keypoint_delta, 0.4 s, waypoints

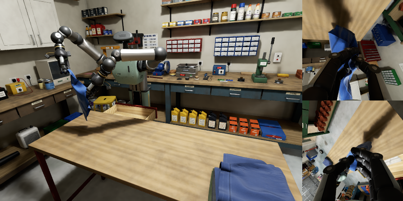R -579 175 1036, 21 88 -42, -35 47 81, 0, tips 0 -4 142, 23 5 144, 0 14 147, -23 6 145. L -427 317 976, -67 74 -6, -16 -23 -96, 0, tips 0 5 145, 23 7 143, 0 -12 150, -23 5 143. Base. Camera 1463, -2 37 93, 100 5 0

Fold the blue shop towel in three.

R506512484469504496479499490t500509496i500498499m500490496r500498499 L499469477530519482532522481t500486493i500500501m500517493r500500500 B500500500
